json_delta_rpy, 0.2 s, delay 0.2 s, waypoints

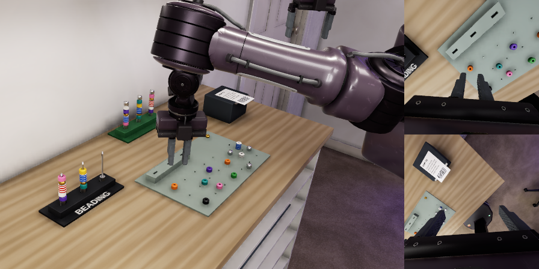R 555 -229 1209, 0 0 -100, -43 -90 0, 110. L 472 284 969, 0 0 -100, -44 -90 0, 23. Base. Camera -205 831 1509, 65 -59 -47, -62 -77 11

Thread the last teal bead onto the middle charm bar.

{"right": {"position": {"x": 0.1, "y": 0.4, "z": -0.1}}, "left": {"position": {"x": -21.4, "y": -66.3, "z": -25.0}, "rotation": {"roll": 0.3, "pitch": 0.1, "yaw": -18.4}}, "base": {"forward": -0.2, "left": -0.5, "turn_left": 0.0}}
